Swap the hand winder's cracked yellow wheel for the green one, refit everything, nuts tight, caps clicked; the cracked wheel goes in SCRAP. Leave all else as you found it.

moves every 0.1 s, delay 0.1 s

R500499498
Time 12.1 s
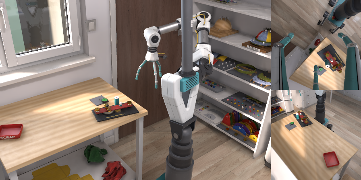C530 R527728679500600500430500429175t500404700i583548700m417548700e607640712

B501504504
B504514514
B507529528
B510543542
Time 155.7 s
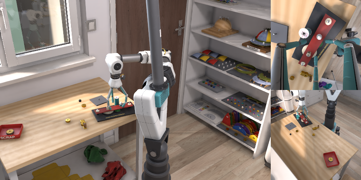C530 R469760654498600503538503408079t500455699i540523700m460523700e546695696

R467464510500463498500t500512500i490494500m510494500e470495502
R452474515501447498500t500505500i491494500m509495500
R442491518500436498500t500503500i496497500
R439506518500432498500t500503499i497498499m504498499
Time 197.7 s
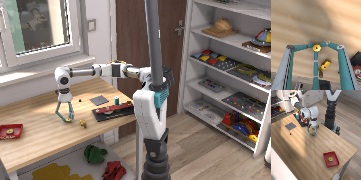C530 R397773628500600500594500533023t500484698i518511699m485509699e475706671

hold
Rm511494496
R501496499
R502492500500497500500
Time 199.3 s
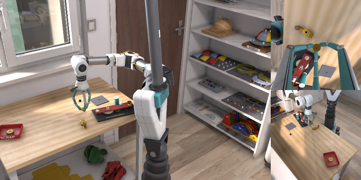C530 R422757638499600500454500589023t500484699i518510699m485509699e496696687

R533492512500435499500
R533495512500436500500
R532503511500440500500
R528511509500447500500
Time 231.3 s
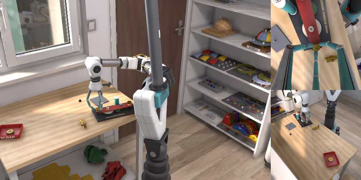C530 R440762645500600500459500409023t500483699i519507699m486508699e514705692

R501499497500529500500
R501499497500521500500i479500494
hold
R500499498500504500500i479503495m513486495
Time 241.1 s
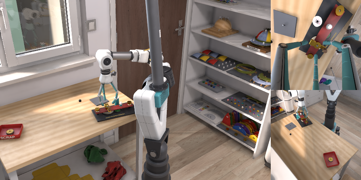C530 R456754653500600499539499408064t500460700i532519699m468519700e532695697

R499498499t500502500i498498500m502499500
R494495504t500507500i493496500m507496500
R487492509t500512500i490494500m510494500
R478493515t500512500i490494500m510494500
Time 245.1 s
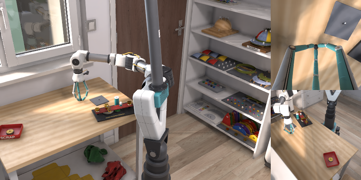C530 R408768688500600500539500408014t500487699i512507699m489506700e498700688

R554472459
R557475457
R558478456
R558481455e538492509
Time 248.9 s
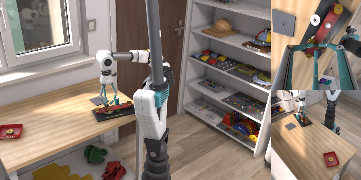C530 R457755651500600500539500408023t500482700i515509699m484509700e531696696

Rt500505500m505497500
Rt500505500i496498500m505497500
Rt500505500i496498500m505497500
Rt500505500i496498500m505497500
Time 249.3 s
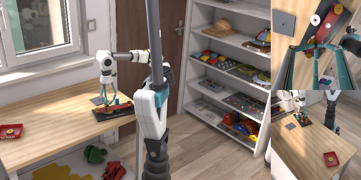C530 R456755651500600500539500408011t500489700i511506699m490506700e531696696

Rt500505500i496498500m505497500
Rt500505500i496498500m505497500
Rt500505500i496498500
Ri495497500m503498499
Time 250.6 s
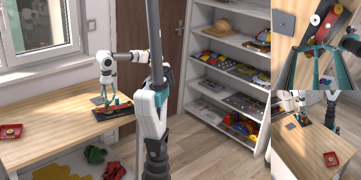C530 R457755651500600500539500408000t500495700i505503700m496503700e531696696

R500505499t500505498
R501507498
R501509499m507496497
R501511499t500515494i482490492m518489491
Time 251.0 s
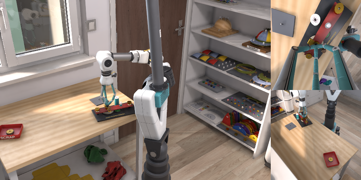C530 R456756651500600500539500408000t500495700i506503700m496503700e532696696

R501512499t500524489i471483484m530483483
Rt500529487i466480481m535479480
hold
hold
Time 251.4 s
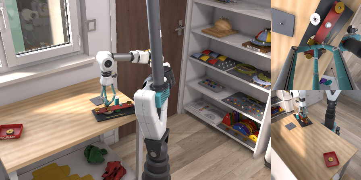C530 R456756651499600500539500408000t500496698i504502698m497503698e532696696

R501505500
R501500500
R502496500i467481481
R502493499
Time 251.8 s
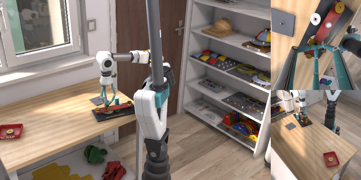C530 R456756651500600500539500408000t500497698i504503699m497503699e532696696

R502493499
hold
R500497498
hold
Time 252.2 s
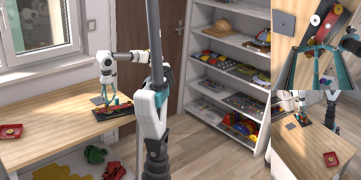C530 R457755651500600500539500408000t500497698i505503699m497504699e532696696

hold
Rt500525488i467481481m533479480
Rt500515492i478488488m522486487
Rt500495498i499500497m501499496
Rt500481501i513509501m485508500
Rt500481502i515510502m483510502
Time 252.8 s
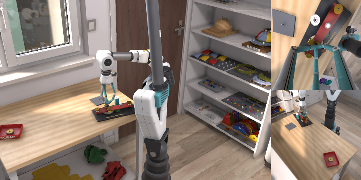C530 R456754651500600500539500408000t500495697i505503698m497503699e531696696

Rt500486502m486508502
Rt500496501i505503501
Ri501500500m499500500
R501500499t500501500
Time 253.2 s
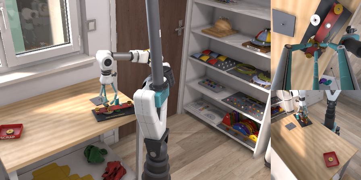C530 R456754651500600500539500408033t500477700i519512700m481512699e531696696

hold
Rm501499500
R500500498t500501500i499499500
hold
hold
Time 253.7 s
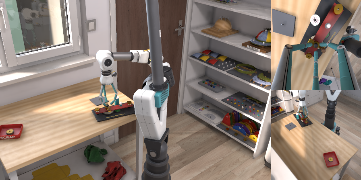C530 R457755651500600500539500408031t500478699i519511700m481511700e531696696

hold
R501503499t500502500i497498500m503498500
R501507499t500505500i495497500m505497500
R501509499i495497500
R501509499t500505500i495497500m505497500
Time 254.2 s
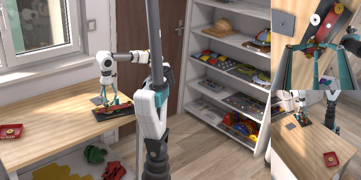C530 R457756651500600500539500408025t500481699i516509700m484510700e532696696

Rt500505500i495497500m505497500
R500502499t500505500i495497500
Rt500501500i498499499m502499499
Rt500503498i494496497m506496497
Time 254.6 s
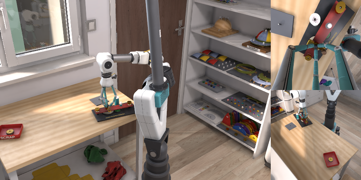C530 R457758651500600500539500408015t500486700i511507701m488507700e532697696

R500500498
hold
R500498499i494497498m504497499
R500497499
R500495499
R500495499
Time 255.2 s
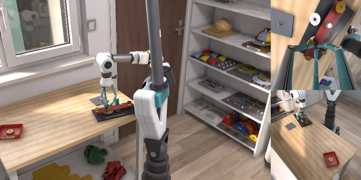C530 R457758651500600500539500408014t500486699i511506700m489507700e532697696

R500495499
Rm505497498
Rt500502500
hold
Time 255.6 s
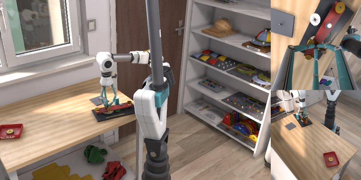C530 R457757651500600500539500408010t500488698i510506699m490506699e532697696

Rt500501500
hold
Rt500493501i503502500m496502500
R500498499t500480502i516509501m483510501
R500494499t500472501i525514500m475514501
R501486498t500478500i522513500m478512500
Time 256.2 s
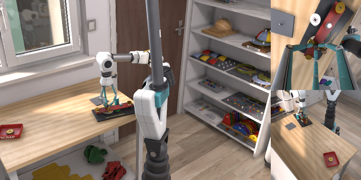C530 R456757651500600500539500408033t500475700i518511700m481511699e532697696

R505473496m488507500
R509461493t500497500e502485502
R515448489
R520442486
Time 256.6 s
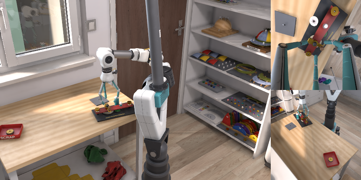C530 R458748650500600500539500408070t500458700i535521699m464521700e531694697

R520447487
R517459489
R510476493
R504488496
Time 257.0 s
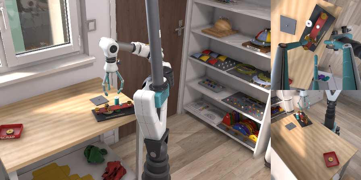C530 R464731646499600500539500408070t500458700i536521699m464521700e531688697

hold
hold
hold
R501499498
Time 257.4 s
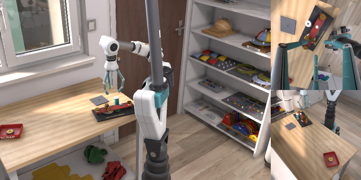C530 R465729646500600500539500408070t500458700i536521699m464521700e530687697

hold
hold
hold
hold
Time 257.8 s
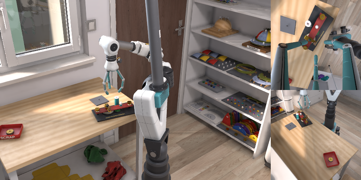C530 R465729646500600500539500408070t500458700i536521699m464521700e530687697

hold
hold
hold
hold
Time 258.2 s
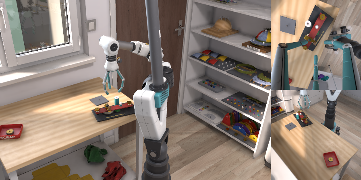C530 R465729646500600500539500408070t500458700i536521699m464521700e530687697

done
